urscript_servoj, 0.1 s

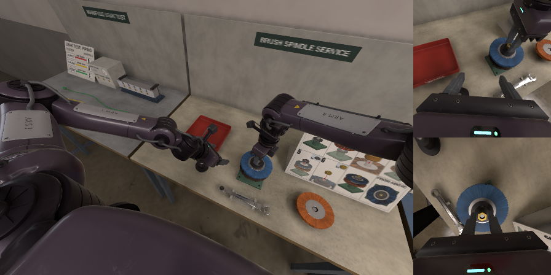R joints 97 2 -118 67 -67 16 -92, 542 -3 139, 0 0 -100, 94 -35 0, 27. L joints 91 70 -118 131 -25 -31 -81, 465 150 180, 58 -33 -74, -50 -87 0, 80. Torso joints 860. Base. Camera 126 37 707, 57 29 -77, 45 -89 0
servoj([1.6852, 0.0349, -2.0572, 1.1770, -1.1611, 0.2861, -1.6142]) # right
rq_move(192) # right
servoj([1.5897, 1.2143, -2.0587, 2.2790, -0.4323, -0.5446, -1.4154]) # left
rq_move(70) # left
set_torso([0.860])
set_base([0.000, 0.000, 0.0000])

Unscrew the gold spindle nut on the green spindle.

servoj([1.6286, 0.0579, -1.9581, 1.1490, -1.2392, 0.2089, -1.1933]) # right
set_base([0.000, 0.000, 0.0002])
